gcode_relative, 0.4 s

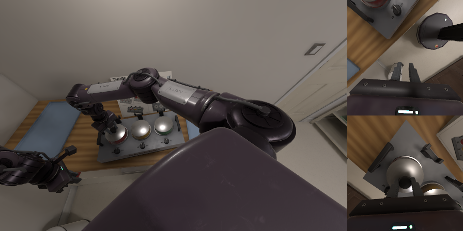R 585 -24 154, 0 -1 -100, 26 -96 1, 32. L 439 195 217, 0 0 -100, -100 -7 0, 20. Base. Head -45 55. Camera 108 -49 762, 40 -41 -82, -71 -71 0

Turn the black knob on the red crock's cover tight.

T1 G91 G1 X1.1 Y-0.3 Z-0.7 A-0.2 B0.1 C0.3 S43.0
